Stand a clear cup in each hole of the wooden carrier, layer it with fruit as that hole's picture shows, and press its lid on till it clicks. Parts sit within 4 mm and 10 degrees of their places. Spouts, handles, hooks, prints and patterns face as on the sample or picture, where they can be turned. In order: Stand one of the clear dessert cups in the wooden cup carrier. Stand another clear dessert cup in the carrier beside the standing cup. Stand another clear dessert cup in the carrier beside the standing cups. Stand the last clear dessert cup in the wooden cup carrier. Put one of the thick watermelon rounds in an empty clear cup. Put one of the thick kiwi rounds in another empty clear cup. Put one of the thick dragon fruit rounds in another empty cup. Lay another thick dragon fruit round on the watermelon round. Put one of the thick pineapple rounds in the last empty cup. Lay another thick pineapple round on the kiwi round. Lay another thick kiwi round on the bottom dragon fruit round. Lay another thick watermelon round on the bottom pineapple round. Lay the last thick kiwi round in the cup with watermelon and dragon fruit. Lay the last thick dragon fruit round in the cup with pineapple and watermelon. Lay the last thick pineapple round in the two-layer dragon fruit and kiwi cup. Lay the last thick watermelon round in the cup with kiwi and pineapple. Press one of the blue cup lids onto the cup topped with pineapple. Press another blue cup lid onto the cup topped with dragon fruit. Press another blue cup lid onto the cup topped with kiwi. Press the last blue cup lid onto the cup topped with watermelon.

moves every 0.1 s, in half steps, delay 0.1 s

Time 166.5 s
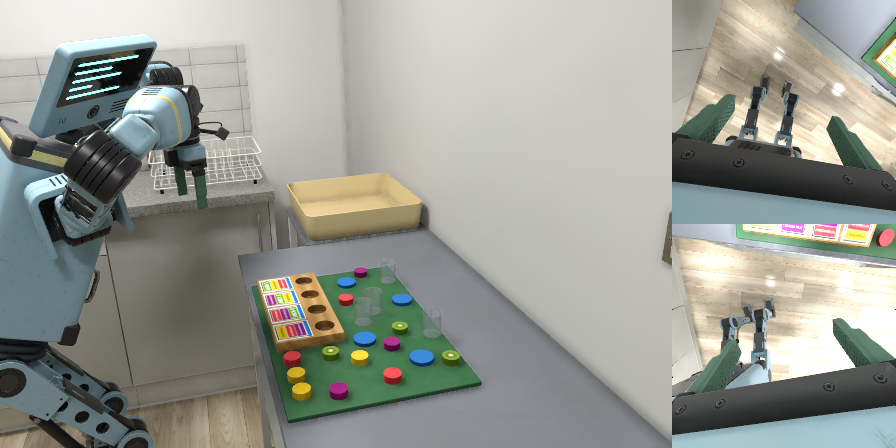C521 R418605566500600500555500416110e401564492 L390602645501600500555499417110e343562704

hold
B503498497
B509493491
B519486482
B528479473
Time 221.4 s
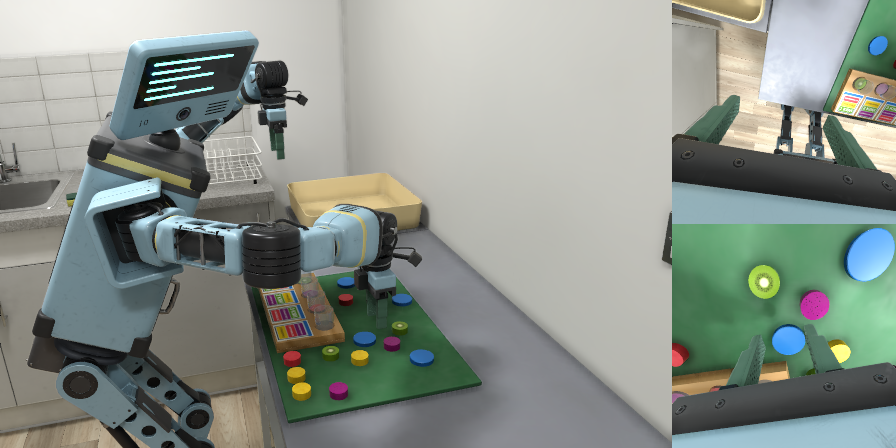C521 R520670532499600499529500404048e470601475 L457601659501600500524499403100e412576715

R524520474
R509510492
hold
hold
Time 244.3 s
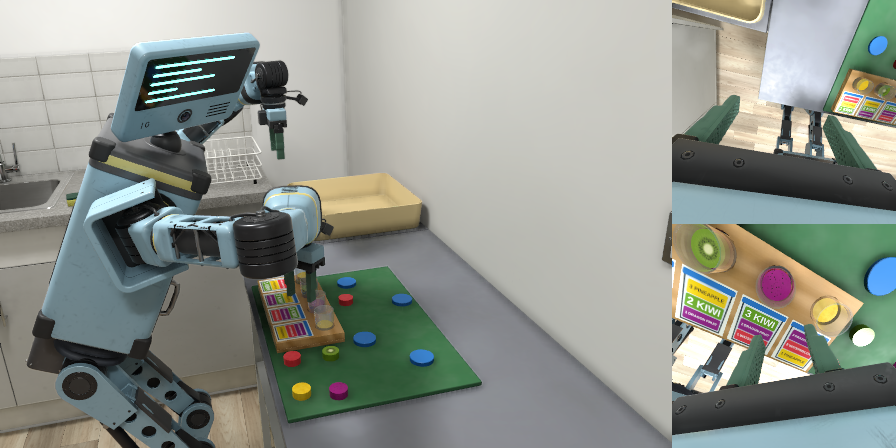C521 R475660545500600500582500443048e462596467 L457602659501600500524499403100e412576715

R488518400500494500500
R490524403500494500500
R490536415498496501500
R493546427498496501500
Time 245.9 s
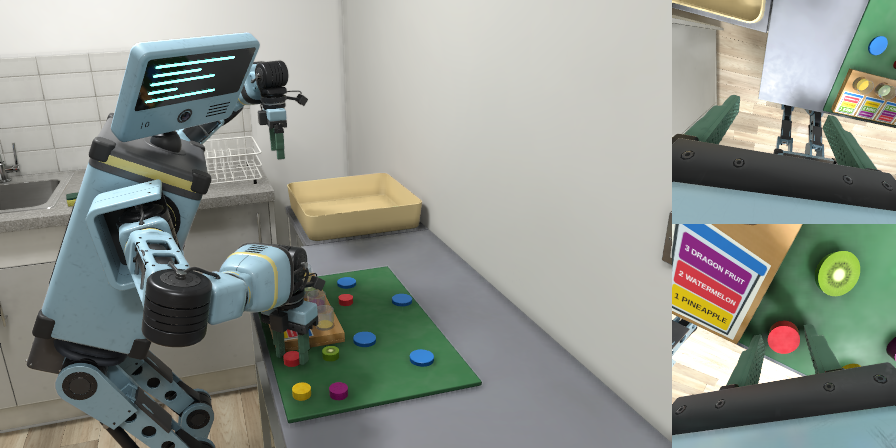C521 R471678516500600500586499449048e436608449 L457601659501600500524499403100e412576715

hold
hold
R500500500500500500486
hold
hold
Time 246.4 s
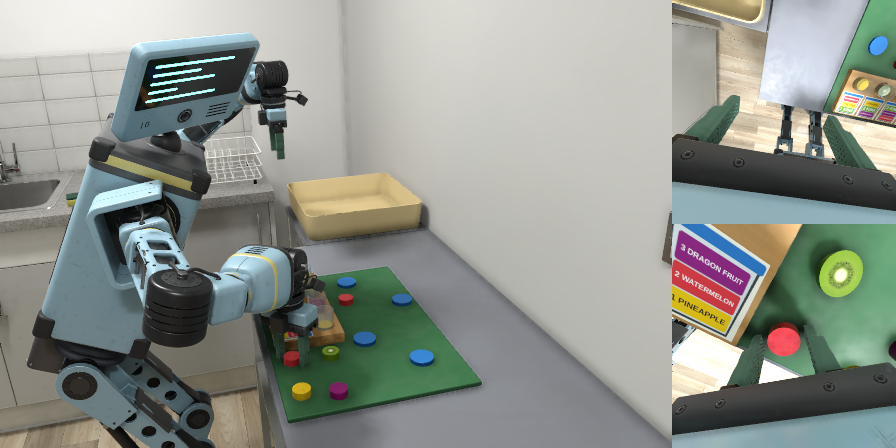C521 R471678516500600500586499449035e437608449 L457601659501600500524499403100e412576715

hold
R500498500
R501484502
R503466505
R510442517
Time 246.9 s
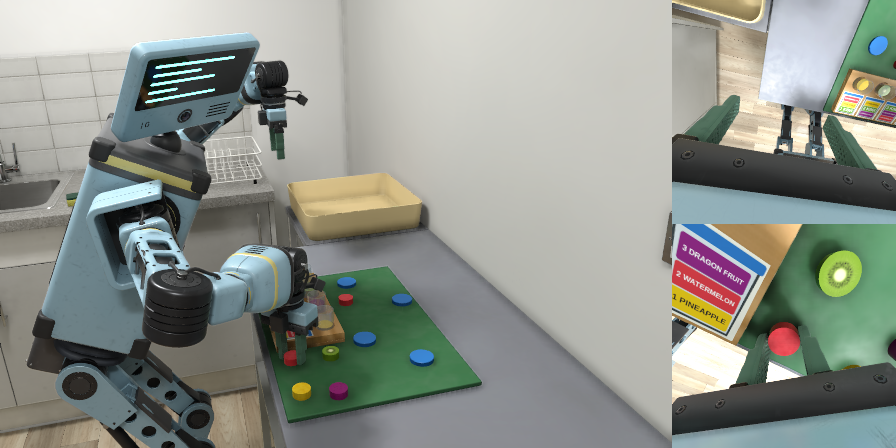C521 R472676516500600500586499449034e437607449 L457601659501600500524499403100e412576715

R522424536
R540430562e577460542
R554448582e599454562
R559470588e597458574
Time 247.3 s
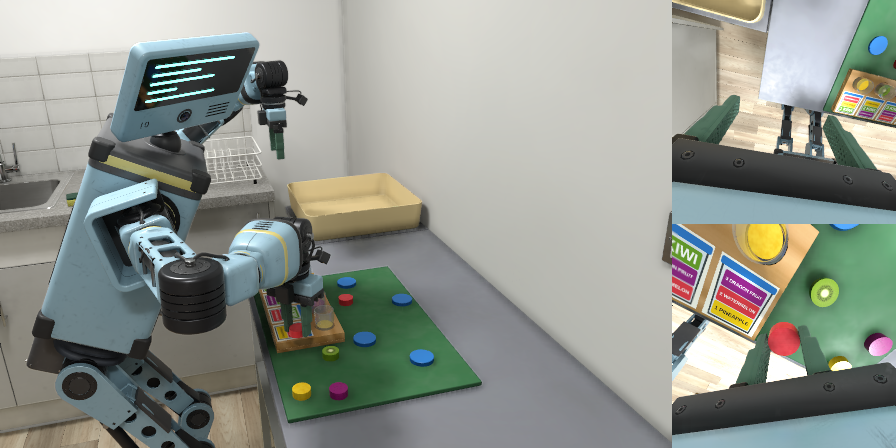C521 R478662526501600500586499449034e451600457 L457601659501600500524500403100e412576715

R554486584e585470574
R536502560
R520516532
R509514511
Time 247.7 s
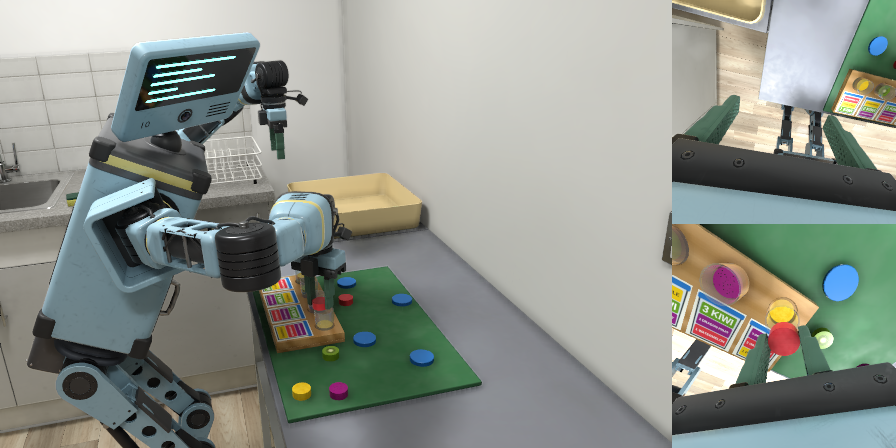C521 R487660541500600499586500449034e464596469 L457602659501600500524499403100e412576715

hold
R500500500
hold
R500500500
R500506500
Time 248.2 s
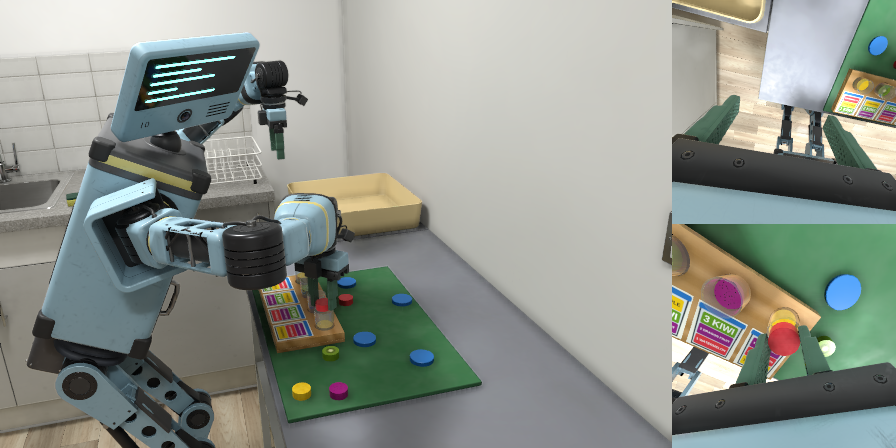C521 R488661542500600500586499449034e464597469 L457601659501600500524499403100e412576715

R500512500500500500514
hold
hold
hold
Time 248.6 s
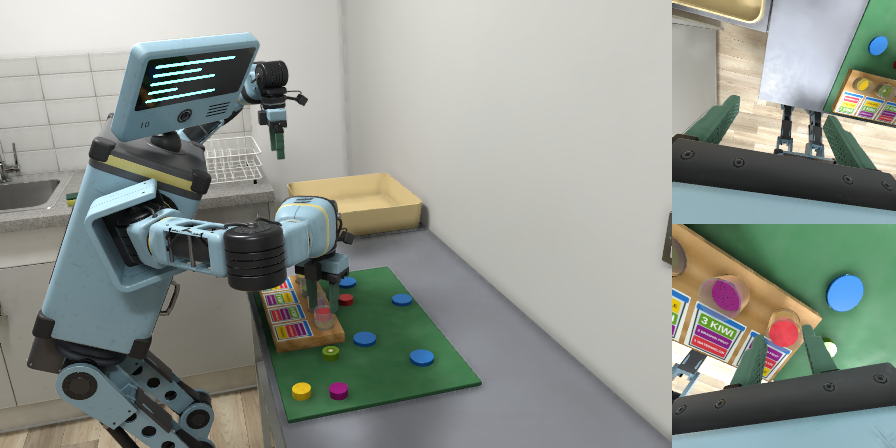C521 R488663542500600500586499449048e464597469 L457601659501600500524499403100e412576715

R499498498
R501490495
R503482486500502500500
R505484462500506500500
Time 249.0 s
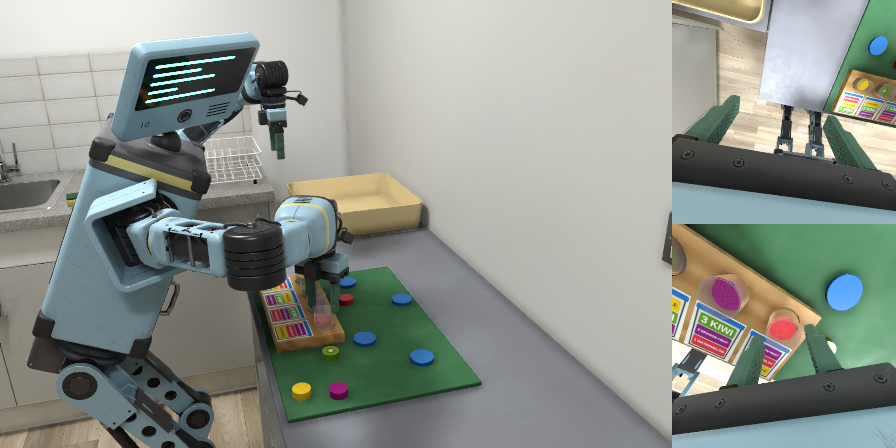C521 R488661541501600500586499449048e463597468 L457601659501600500524499403100e412576715

R508492436500508500500
R510510421500510500500
R513528422500510500500
R511548437501510502500
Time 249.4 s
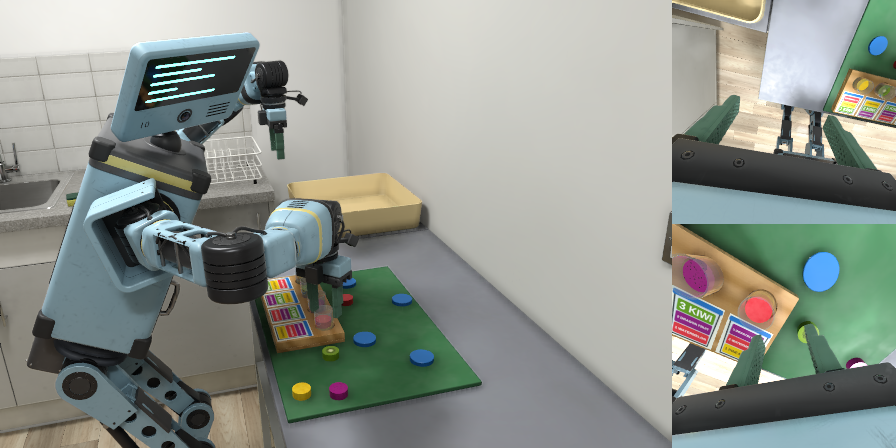C521 R490661528500600500582499443048e453601458 L457601659501600500524499403100e412576715

R507558458500508500500
R503552477498508501500
R502534492500506500500e500502500
R502516499
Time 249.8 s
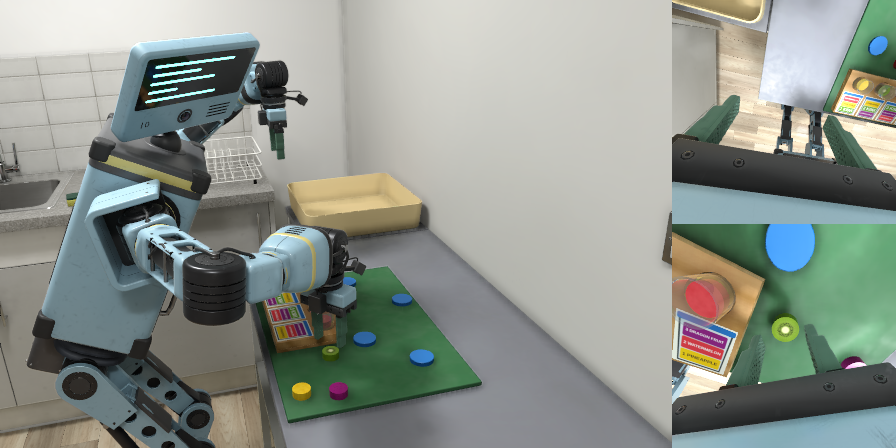C521 R491672520499600500579500439048e450604456 L457601659501600500524499403100e412576715

R500504500
hold
hold
R500514500
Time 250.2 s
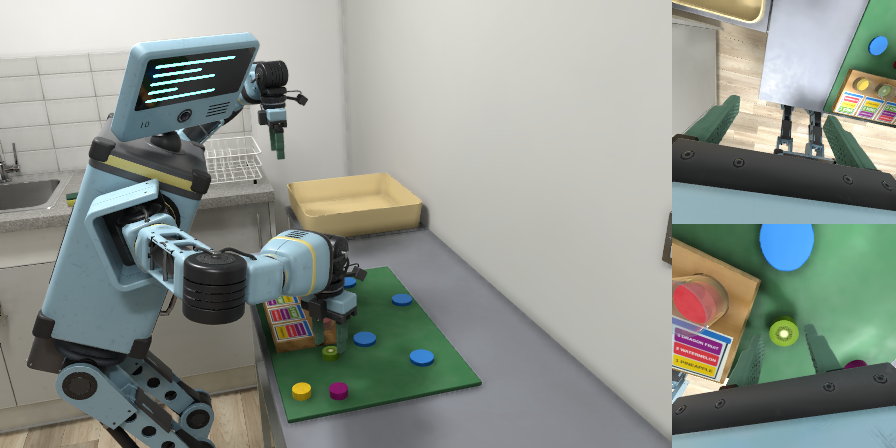C521 R491673520500600500579500438048e450604456 L457601659501600500524499403100e412576715

R500526500
R500526500
R500518500
hold
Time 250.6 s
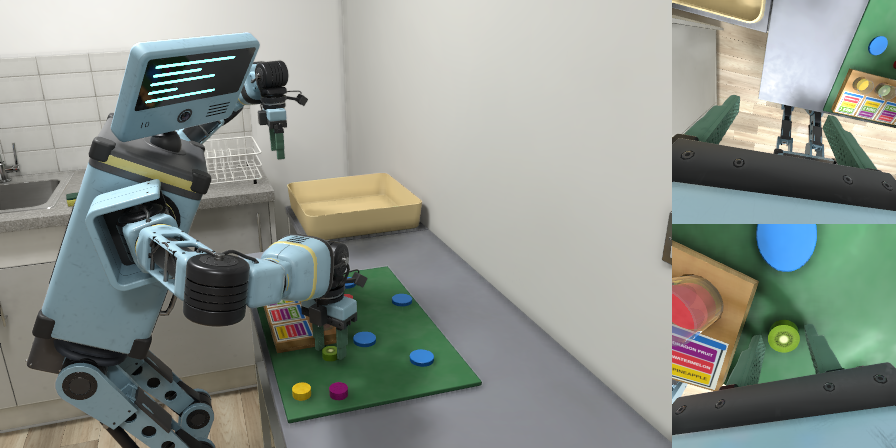C521 R491678520500600500579500438048e450605456 L457601659501600500524499403100e412576715

hold
hold
R500500500500500500485
hold
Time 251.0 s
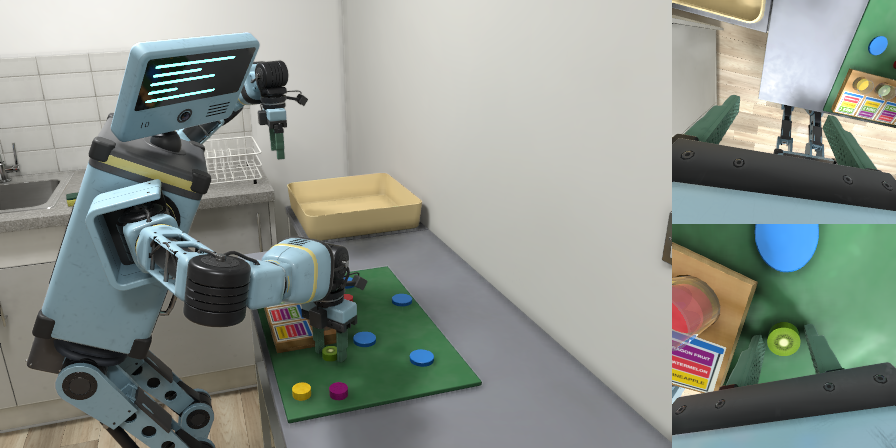C521 R491678520500600500579500438043e450605456 L457601659501600500524499403100e412576715

hold
hold
R500492500
R500480500
R500460504
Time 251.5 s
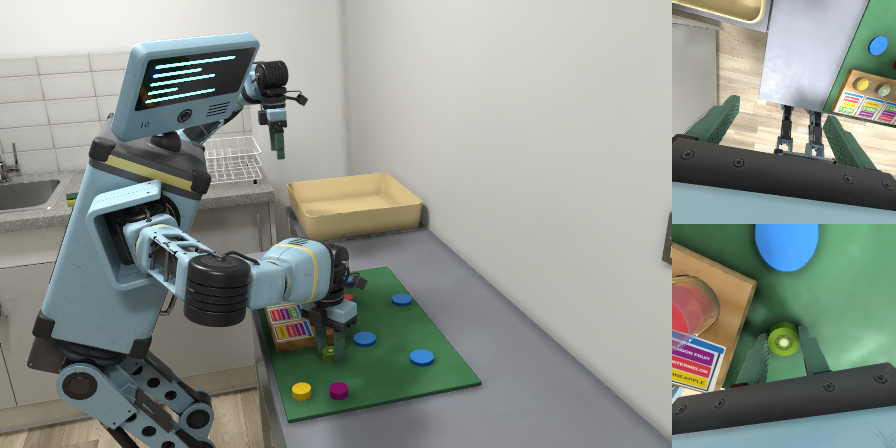C521 R491677519500600500579500438034e450605456 L457602659501600500524499403100e412576715

R499436510
R495424526
R489430551e531470523
R485450572498500501500e548466541
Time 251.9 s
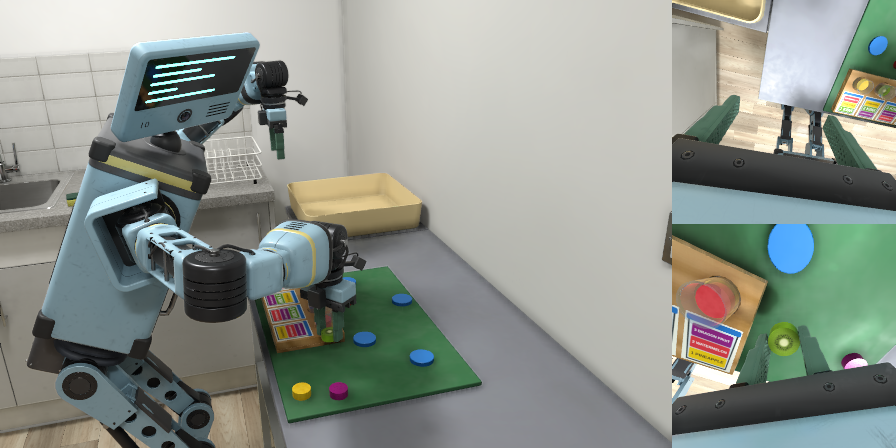C521 R491664524500600500578500438034e453600458 L457601659501600500524500403100e412576715

R484470585e558472553
R483486595e562472563
R481496596
R482502593
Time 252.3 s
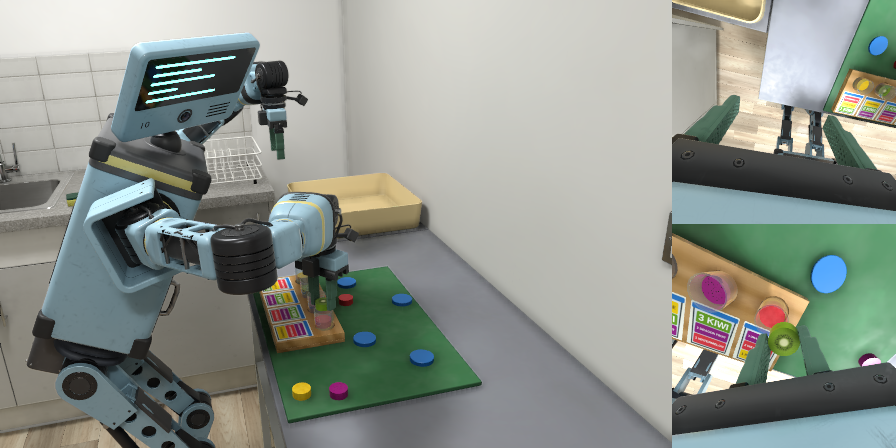C521 R487658542500600499578500438034e466594471 L457602659501600500524500403100e412576715

R483508588
R487512571
R491516547
R495514522
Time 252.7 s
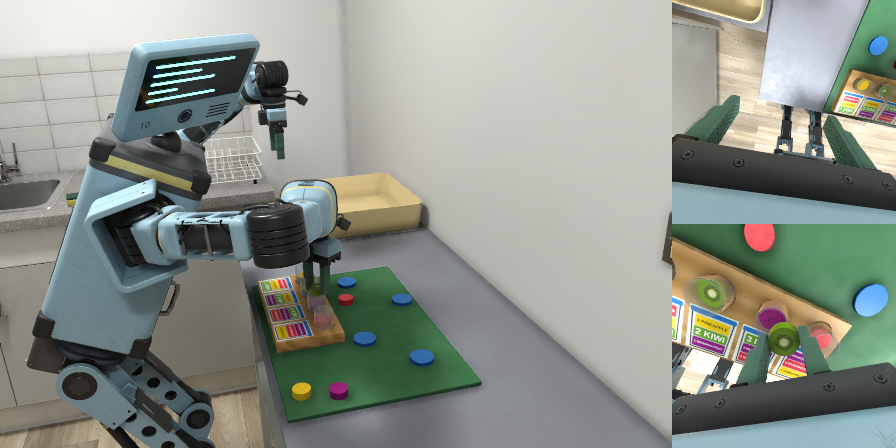C521 R484660559500600499578500438034e475594484 L457602659501600500524499403100e412576715

hold
R500502500
hold
hold
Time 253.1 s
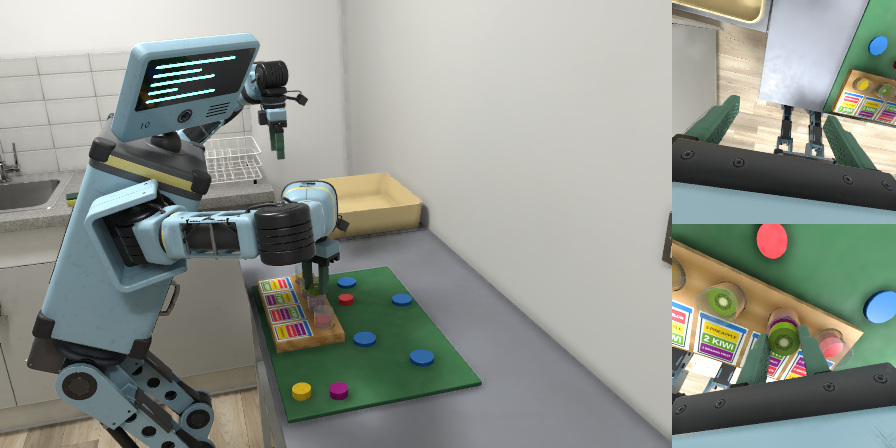C521 R484661561500600500579500438034e475594485 L457601659501600500524499403100e412576715

R500506500
R500510500500500500514
R500508500
hold
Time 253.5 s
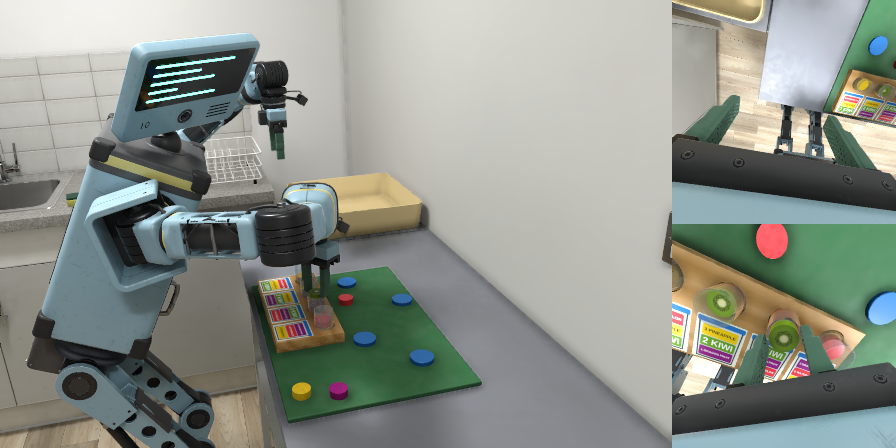C521 R484663561500600500579500438048e476595485 L457601659501600500524499403100e412576715

hold
R499498498
R501488490
R504478476
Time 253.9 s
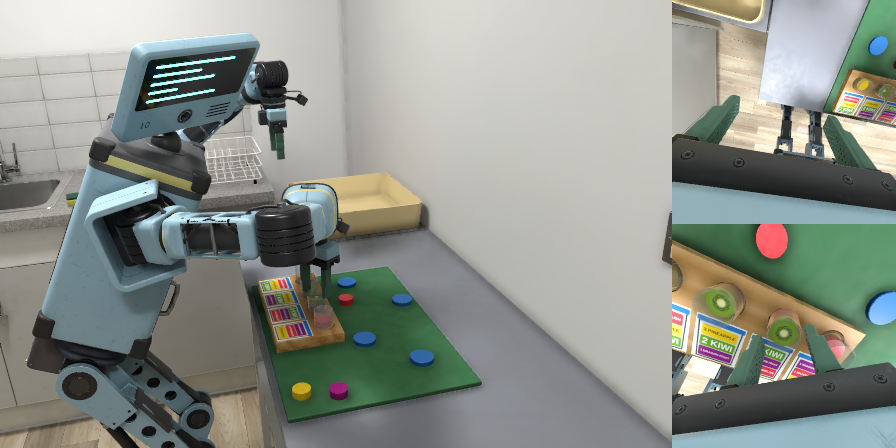C521 R484662560500600500579500438048e475595484 L457602659501600500524499403100e412576715

R509480445e470492450
R512488416e447502429
R516498396e436514415
R518508391e430524416
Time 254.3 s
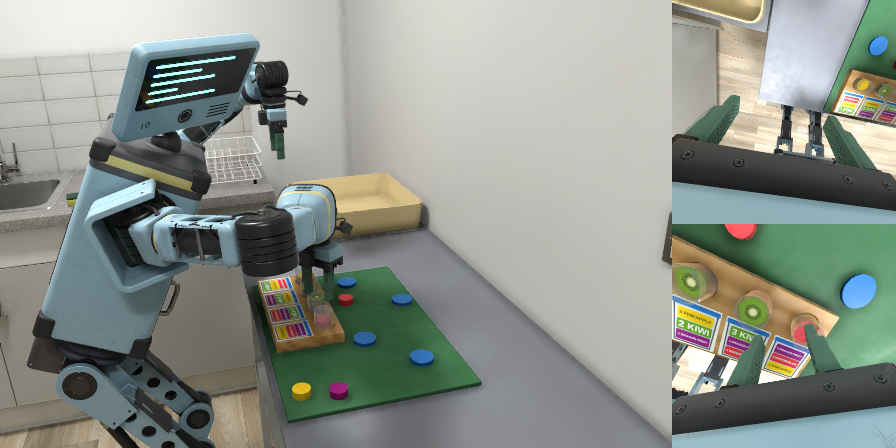C521 R486659544500600500579500438048e465595470 L457601659501600500524499403100e412576715

R519514390e425526424
R518518388e422528430
R518520388e423528439
R517524389e425530450
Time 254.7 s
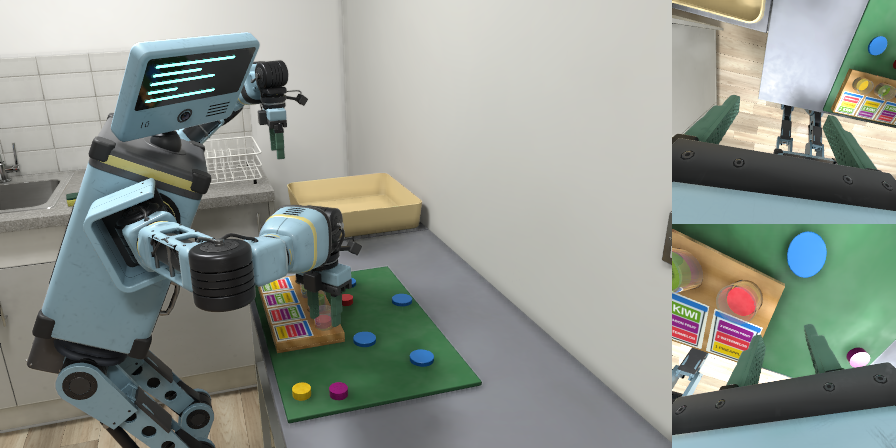C521 R490663520500600500579500438048e448601455 L457602659501600500524499403100e412576715

R519524393e430526458
R519526393
R516530396
R514530405
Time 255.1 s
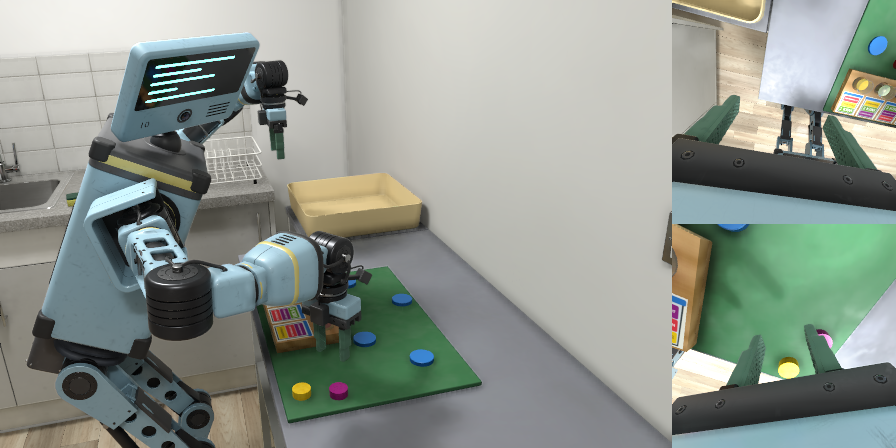C521 R494668497499600500579500438048e435606448 L457601659501600500524499403100e412576715

R510528433
R506524464
R503514486
R502504496
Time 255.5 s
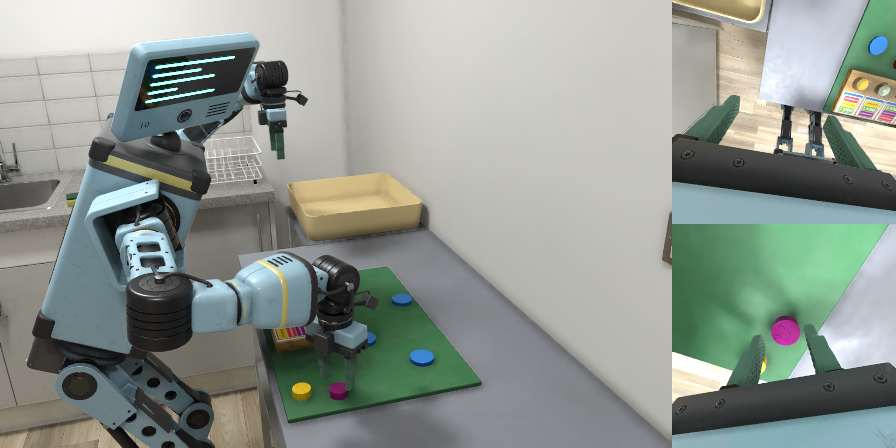C521 R495673487499600499579500438048e430608446 L457602659501600500524499403100e412576715

hold
hold
R501512502
R501524502
R500526500
